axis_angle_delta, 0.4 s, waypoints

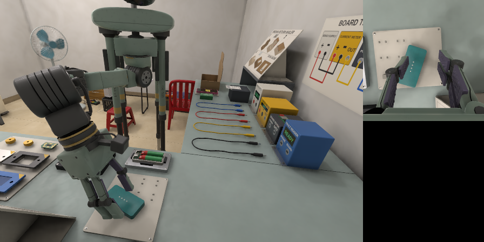R 886 -44 912, 15 35 -93, 92 -40 0, 58. Base. Camera 1161 16 1241, -86 21 -47, 21 98 5

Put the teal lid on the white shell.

position: -2.7 0.0 -1.4; rotation: -0.01 -0.01 -1.00 14.1
